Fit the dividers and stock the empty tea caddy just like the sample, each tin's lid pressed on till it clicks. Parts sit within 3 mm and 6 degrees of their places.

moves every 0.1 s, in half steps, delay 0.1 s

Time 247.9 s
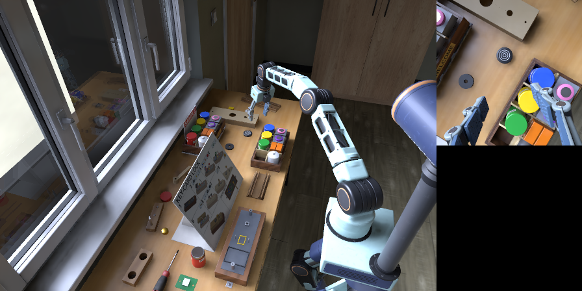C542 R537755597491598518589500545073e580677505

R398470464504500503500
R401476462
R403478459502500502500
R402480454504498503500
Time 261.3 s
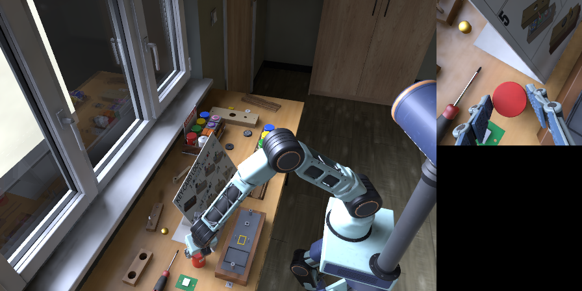C542 R471785424484593532589500545054e536653415

R500500500500500500490
R500500500500500500490
R500494500500500500490
R500486500
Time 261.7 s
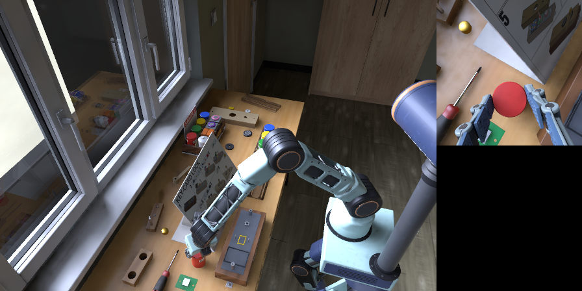C542 R471785424484593532589500545054e536653415

R500476500
R500470500
R502480500
hold
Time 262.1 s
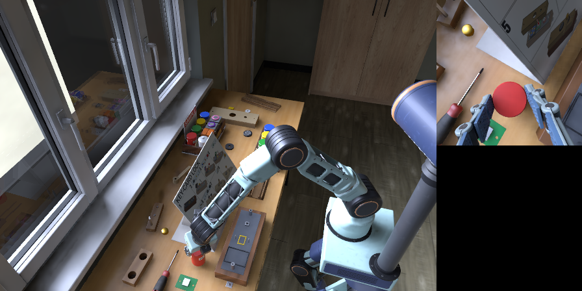C542 R471780423484593532589500545054e539650416

R500500500
hold
R500496500
R500478502
